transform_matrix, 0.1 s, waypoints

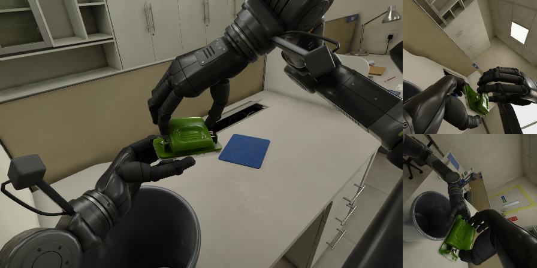R 358 76 455, 38 2 -92, 32 94 16, 61, tips 15 11 125, 21 88 125, 4 86 125, -12 80 122, -28 82 109. L 357 104 413, -29 -96 2, -96 29 5, 59, tips 15 -11 125, 21 -85 126, 4 -86 125, -12 -88 122, -27 -90 109. Camera 87 260 633, 68 -52 -52, -64 -77 -6
right matrix: -0.868 0.318 0.382 0.358 0.353 0.935 0.024 0.076 -0.349 0.156 -0.924 0.455; gripper: 0.061; thumb: 0.015 0.011 0.125; index: 0.021 0.088 0.125; middle: 0.004 0.086 0.125; ring: -0.012 0.080 0.122; little: -0.028 0.082 0.109
left matrix: 0.048 -0.956 -0.291 0.357 0.001 0.291 -0.957 0.104 0.999 0.045 0.015 0.413; gripper: 0.059; thumb: 0.015 -0.011 0.125; index: 0.021 -0.085 0.126; middle: 0.004 -0.086 0.125; ring: -0.012 -0.088 0.122; little: -0.027 -0.090 0.109

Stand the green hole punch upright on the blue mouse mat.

right matrix: -0.868 0.318 0.382 0.358 0.353 0.935 0.025 0.076 -0.349 0.156 -0.924 0.455; gripper: 0.047; thumb: 0.018 0.041 0.119; index: 0.020 0.065 0.123; middle: 0.004 0.077 0.124
left matrix: 0.048 -0.955 -0.291 0.357 0.000 0.292 -0.957 0.103 0.999 0.046 0.014 0.413; gripper: 0.049; thumb: 0.015 -0.014 0.125; index: 0.021 -0.078 0.126; middle: 0.004 -0.079 0.125; ring: -0.012 -0.078 0.122; little: -0.027 -0.080 0.109
